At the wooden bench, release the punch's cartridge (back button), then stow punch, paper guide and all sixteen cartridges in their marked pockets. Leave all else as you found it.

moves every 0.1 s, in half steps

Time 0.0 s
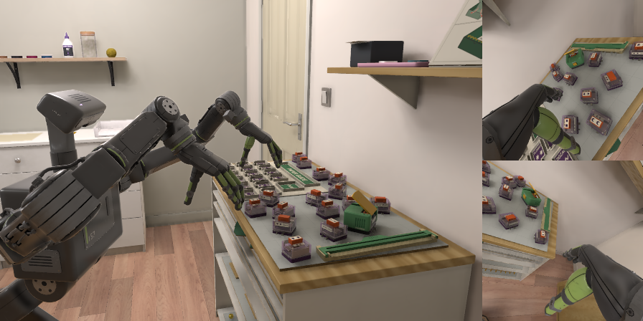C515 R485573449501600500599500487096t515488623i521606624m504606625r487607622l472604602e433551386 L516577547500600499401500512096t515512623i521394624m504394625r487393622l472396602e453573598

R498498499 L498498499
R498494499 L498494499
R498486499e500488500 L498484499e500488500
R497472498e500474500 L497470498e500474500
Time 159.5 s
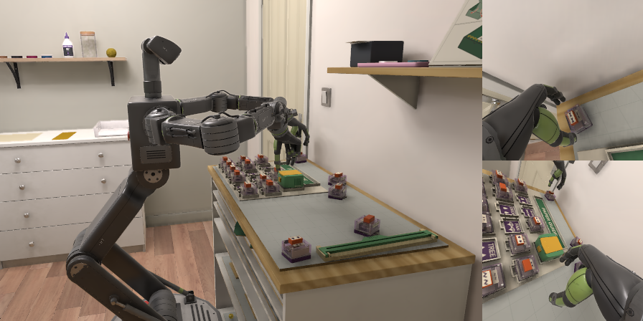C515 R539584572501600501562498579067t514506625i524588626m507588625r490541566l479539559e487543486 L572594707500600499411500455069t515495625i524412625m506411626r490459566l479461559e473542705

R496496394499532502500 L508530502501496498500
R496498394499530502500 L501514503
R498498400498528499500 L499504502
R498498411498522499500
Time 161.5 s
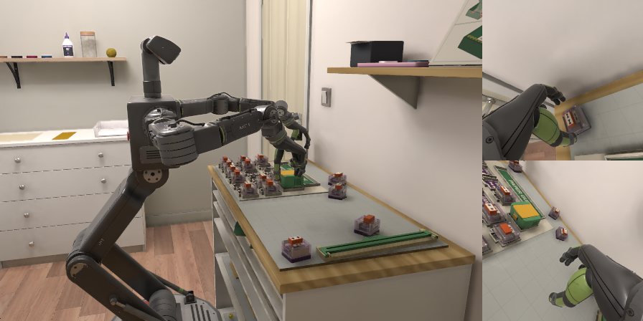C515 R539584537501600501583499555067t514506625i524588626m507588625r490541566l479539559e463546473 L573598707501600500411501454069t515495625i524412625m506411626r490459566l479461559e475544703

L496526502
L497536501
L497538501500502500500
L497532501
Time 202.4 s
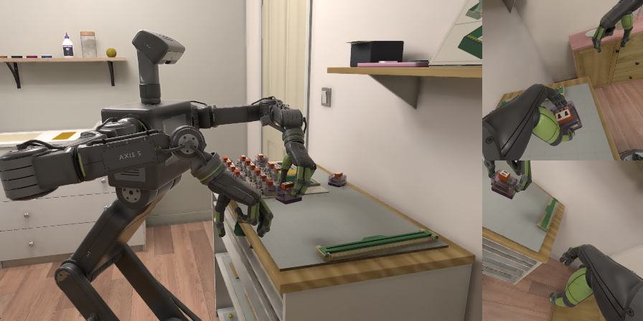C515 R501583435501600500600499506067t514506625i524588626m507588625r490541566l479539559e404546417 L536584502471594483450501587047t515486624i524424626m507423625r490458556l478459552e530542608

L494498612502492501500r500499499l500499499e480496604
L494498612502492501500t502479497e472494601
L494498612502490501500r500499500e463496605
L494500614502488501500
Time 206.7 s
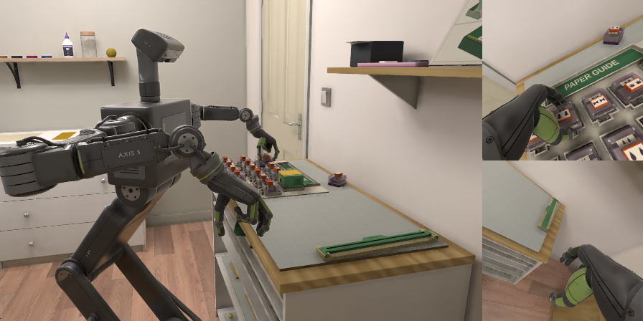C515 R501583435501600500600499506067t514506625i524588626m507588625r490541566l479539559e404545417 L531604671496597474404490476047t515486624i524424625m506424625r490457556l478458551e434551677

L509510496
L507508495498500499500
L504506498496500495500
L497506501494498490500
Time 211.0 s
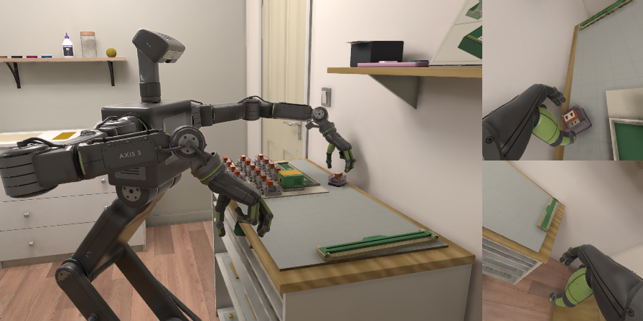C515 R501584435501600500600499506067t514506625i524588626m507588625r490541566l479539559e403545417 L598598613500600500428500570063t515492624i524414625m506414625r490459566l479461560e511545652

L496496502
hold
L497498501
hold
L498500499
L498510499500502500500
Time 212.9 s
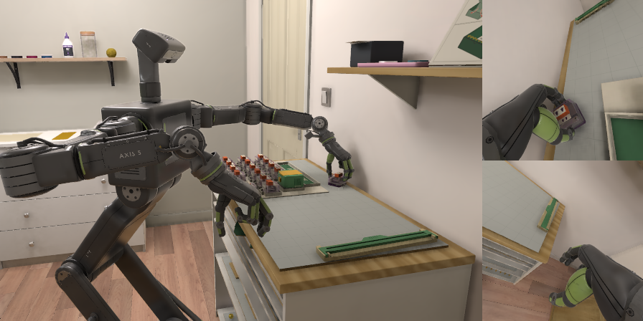C515 R501584435501600500600499506067t514506625i524588626m507588625r490541566l479539559e403545417 L598608613500600500430500571051t515486625i524420625m506420625r490459566l478461559e512549651

L498498499500504500500t501484498i499510499m500510499r500500498l501500499
Lt502471493i499516497m500516496r500500497l501500497
L497496501498504499500t503465490i498518497m500517495r500500497
L497490501t502468491i499516497m499515495r500500497l501500497
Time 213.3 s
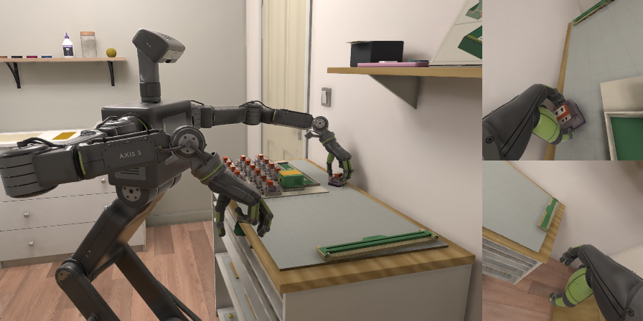C515 R501584435501600500600499506067t514506625i524588626m507588625r490541566l479539559e403545417 L598608613500600499432501573046t516484624i524422625m507423625r490459563l479461557e512549651

L496474500501502498500i499517497m499517495r500500497
L489454499501504498500t501473493i499516497m499515496r500500497l501499498
L471432495500508500500t501477495i499513498m500513497r500500497l500500498
L448416491500512500500t501480496i499511498m500511497l500500498e468468532
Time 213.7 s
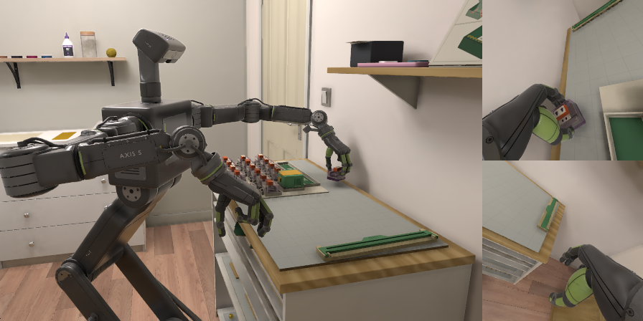C515 R502584435501600500600499506067t514506625i524588626m507588625r490541566l479539559e403545417 L595600612501600499435501576046t515484624i524422625m506423625r490460560l479461554e510547654

L425422487501518498500t501483497i499510499m500510498r500499497l500500498e455470543
L408440484499524497500t501485498i499509499m500509498l500499498
L398456481498528499500t501486498i499508499m500508498
L392468480498530499500t501484498r499499499l500499499
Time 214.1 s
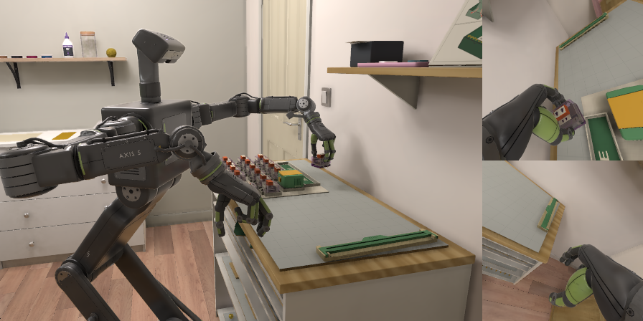C515 R501583435501600500600499506067t514506625i524588626m507588625r490541566l479539559e403546417 L577587609503600499448502585047t515485624i524423625m507423625r490459557l479460552e498543664

L387480479498532499500t501482497i499508499m499509498l500499499
L385486480498534499500t502480497i499509499r500499499
L385492480498538499500t502479497i499510499m500510498r500499499l500499500
L387496479498538499500t502479496
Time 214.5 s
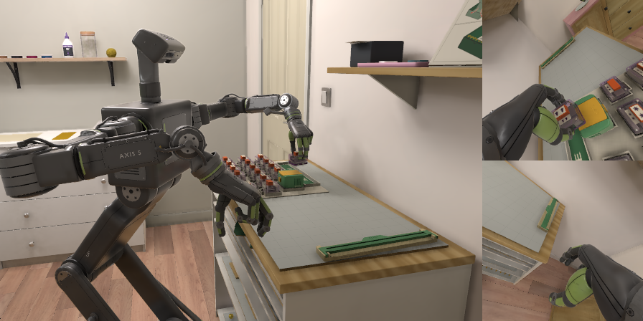C515 R501583435501600500600499506067t514506625i524588626m507588625r490541566l479539559e404545417 L553584605505600498470503595047t515484624i524422626m506423625r490458556l478459551e486545671

L389500480498540499500t501480496
L394498483498540499500
L401498485497540501500t501481496
L408500484497540501500
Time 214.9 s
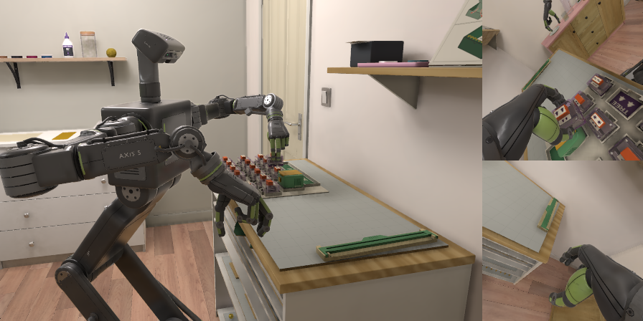C515 R501583435501600500600499506067t514506625i524588626m507588625r490541566l479539559e404545417 L534584602505600497495504600047t515484624i524422626m507423626r490457556l478458551e476546675

L416500486497540501500t501482497i499509498m499510497
L423498490497540501500
L429498492496540500500
L438498492496540500500t501479497i499510499
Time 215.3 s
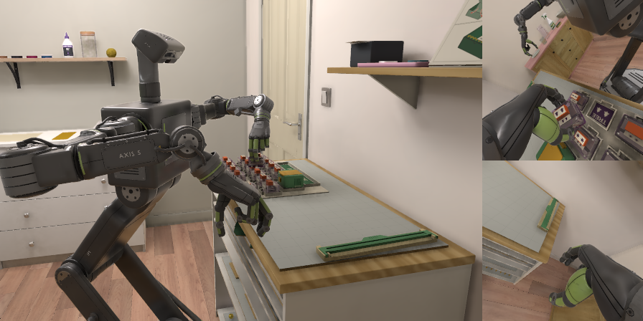C515 R501583435501600500600499506067t514506625i524588626m507588625r490541566l479539559e404545417 L514584599505600493528506596047t515485624i523423625m506423625r490457556l478458551e471546677

L446498494497540501500t501477496i499511499m500510498
L452498495497540501500m500511497
L460500498497538501500t501478496
L463500500497538501500t501479496i500510498m500510497
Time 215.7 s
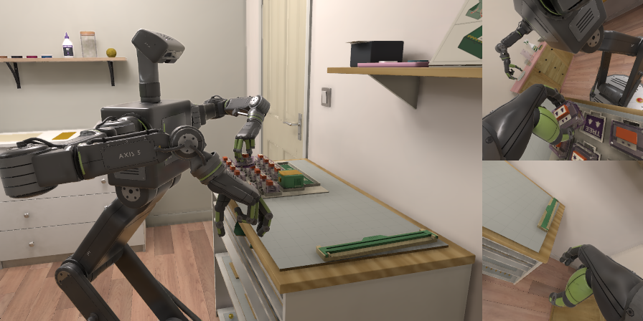C515 R501583435501600500600499506067t514506625i524588626m507588625r490541566l479539559e404545417 L504584598502599490555507583047t515485624i523423626m506423625r490457556l478458551e472546677

L471498502498538499500t501480496
L480496502496540500500t501481497m500509498
L488498505497540501500i499509499
L494500506497538501500
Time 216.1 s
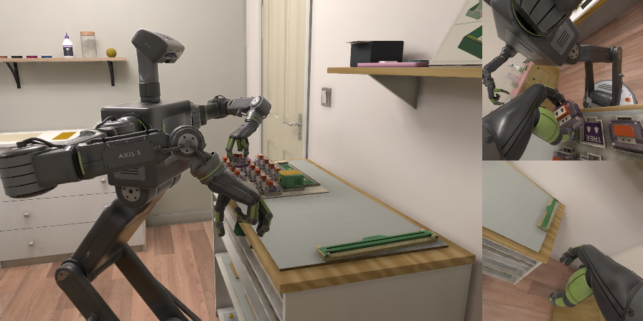C515 R501583435501600500600499506067t514506625i524588626m507588625r490541566l479539559e404545417 L499584598500599487576509564047t515485625i524423625m507423625r490457556l478458551e476546675

L500506507497538501500
L506512510497540501500
Re502500501 L512524511499538502500e539494483
L517538510499536502500
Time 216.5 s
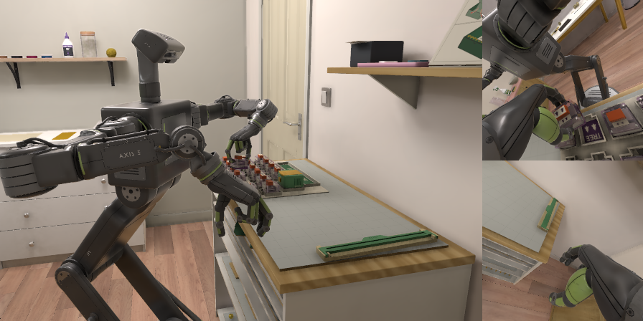C515 R501583435501600500600499506067t514506625i524588626m507588625r490541566l479539559e404546417 L499587600496599486590510542047t515485625i524423626m507423625r490457556l478458551e484545672

L517552510497530501500
L514562508497520501500
L509554505500510500500
L503536502
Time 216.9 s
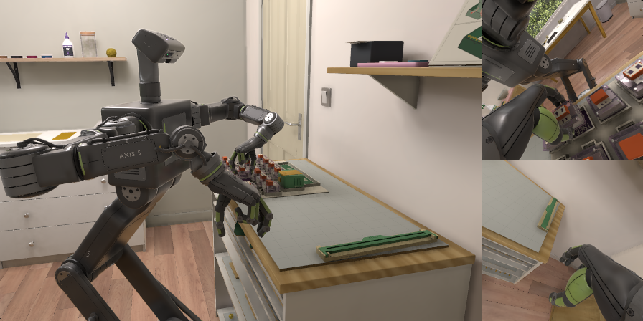C515 R501584435501600500600499506067t514506625i524588626m507588625r490541566l479539559e404546417 L503600601492599486596511524047t515485625i524423626m507423625r490457556l478458551e490546669

L499516502
L497502501
hold
hold
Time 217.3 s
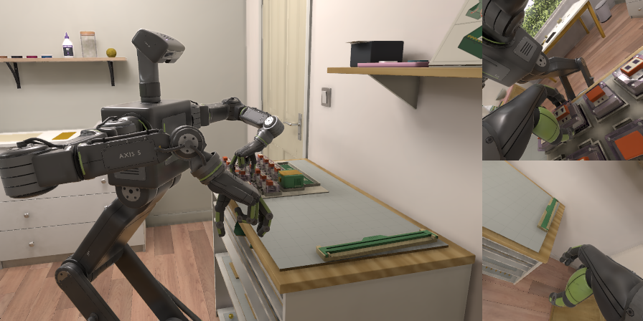C515 R501583435501600500600499506067t514506625i524588626m507588625r490541566l479539559e404546417 L503602601492599486596511524047t515485625i524423626m507423625r490457556l478458551e490547669

L500502500498502499500
L499506497
L499506497500502500500
L498506499501502498500
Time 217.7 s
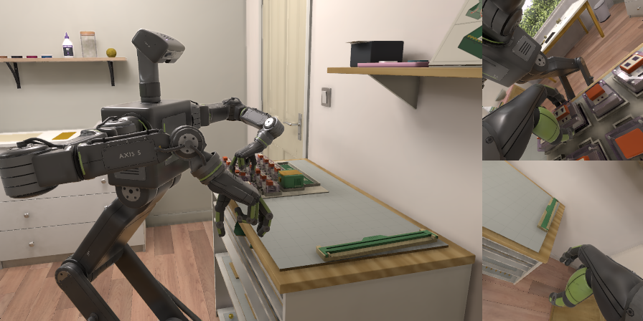C515 R501583435501600500600499506067t514506625i524588626m507588625r490541566l479539559e404546417 L503603601492599486597511523047t515485625i524423626m507423625r490457556l478458551e491547669

L501506503
L503504506
L501504505505500496500
L497508498510502494500
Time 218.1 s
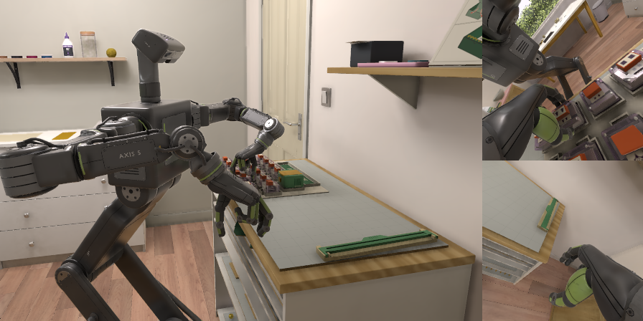C515 R501583435501600500600499506067t514506625i524588626m507588625r490541566l479539559e404546417 L504605602494599488597509522047t515485625i524423626m507423625r490457556l478458551e491547669

L493510492517502491500
L493510489520500489500
L495506493513500489500
L498500496505500496500
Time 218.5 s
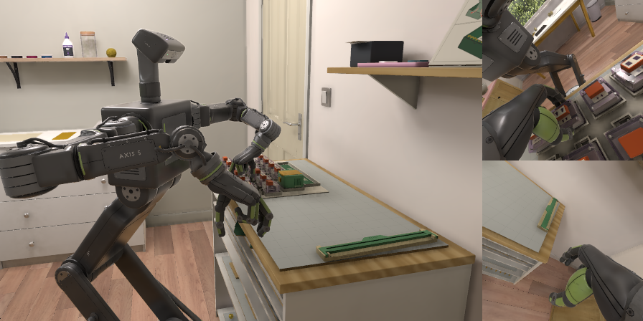C515 R501584435501600500600499506067t514506625i524588626m507588625r490541566l479539559e404546417 L503607600501600499598499522047t515485625i524423626m507423625r490457556l478458551e494547667

hold
hold
L499498502
hold
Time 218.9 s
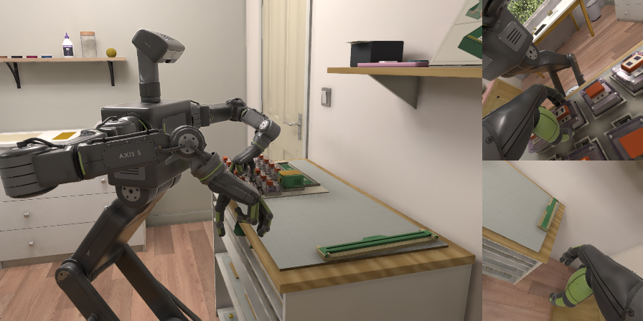C515 R501583435501600500600499506067t514506625i524588626m507588625r490541566l479539559e404546417 L503607600501600500598499522047t515485625i524423626m507423625r490457556l478458551e495547666

L499500502t502481497
hold
hold
hold
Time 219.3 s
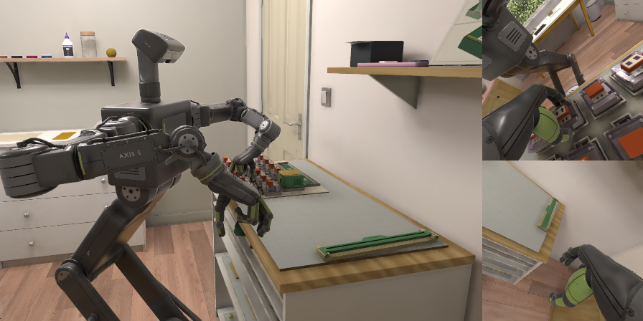C515 R501583435501600500600499506067t514506625i524588626m507588625r490541566l479539559e404546417 L503607600501600500598499522047t516485625i524423626m507423625r490457556l478458551e494547666

L499500502t501490499i500505500m499505499
L499502502t499500500i500501500m500501500
L499500502t500502500i500498500m500498500
L500496500t500504500i500496500m500496500
L501480498t500509500i500489500m500489500r500501502l500501501
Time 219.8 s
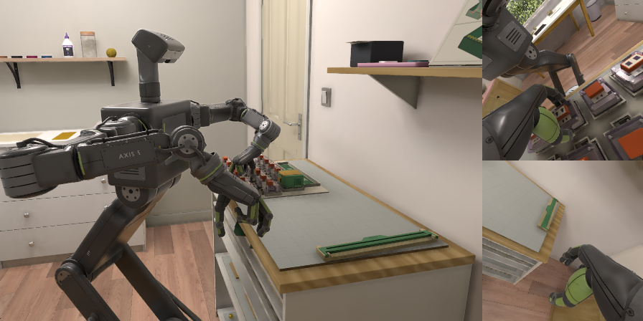C515 R501583435501600500600499506067t514506625i524588626m507588625r490541566l479539559e404546417 L503608600501600500598499522051t516487625i524421626m506421626r490457556l478458551e494547667

L506462494500496500500i500491500r500503503l500501503
Re502500501 L521446480501486498500t499504500m500494500r500502506e511480493
L536438465501478498500i500499500m500499500r500501504l501501506
L550448453501470498500
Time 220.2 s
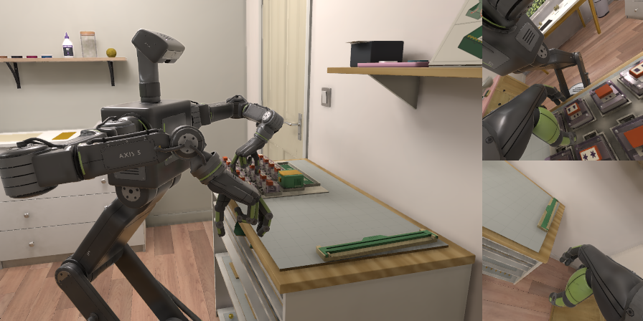C515 R501583435501600500600499506067t514506625i524588626m507588625r490541566l479539559e404546417 L506599597502600500596498529068t515495625i524412626m506412626r490460561l478460554e497544665

L557464445501464498500r500500502l500500503
L562480441501462498500r500500502l500500502
L562488441499462497500r500500502
L561494442500462496500r500500502e537490464
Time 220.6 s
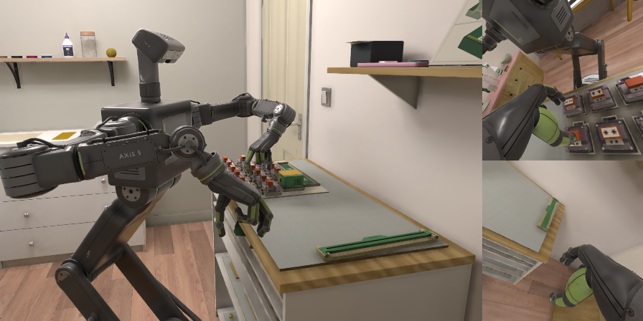C515 R501584435501600500600499506067t514506625i524588626m507588625r490541566l479539559e404546417 L520592584502600501583497555068t515494625i524412626m506412626r490460564l478460559e505542658

L561496442502462497500r500500502l501501501e535486463
L559498442502462497500r500500502e533486463
L560500440502462497500
L562498441499462497500
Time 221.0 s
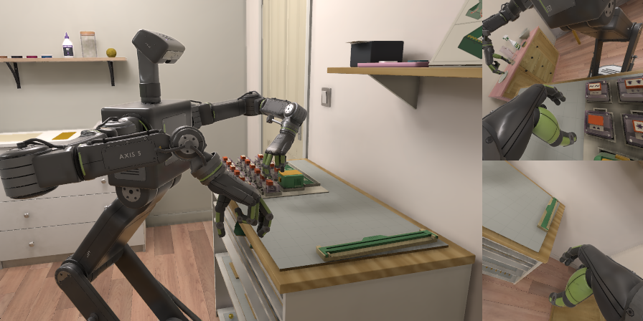C515 R501584435501600500600499506067t514506625i524588626m507588625r490541566l479539559e404546417 L533591571503600504564495576068t515494625i524412626m506412626r490460566l479461560e513539649

L561500442501462498500
L560500444502462497500
L561498442502460497500e527484453
L562498441502462497500
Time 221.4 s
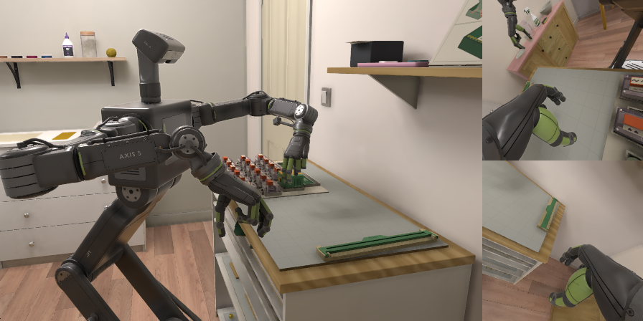C515 R501584435501600500600499506067t514506625i524588626m507588625r490541566l479539559e404546417 L547591558502600506540493592068t515494625i524412626m506412626r490460566l479461560e520538639

L562498441502462497500
L561498442501462498500
L562498443501462498500
L562500443502462497500e521484436
